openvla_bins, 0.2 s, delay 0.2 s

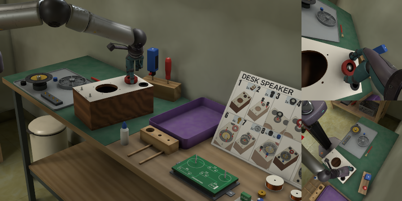R -85 -101 1770, 0 91 42, -14 -42 90, 67, tips 15 6 125, 23 88 125, 6 88 126, -10 40 66, -22 39 59. Base. Camera 821, 1 -90 -43

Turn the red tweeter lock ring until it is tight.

128 128 128 128 128 127 179 128 128 128 128 128 128 128 128 128 128 128 128 128 128 128 128 128 128
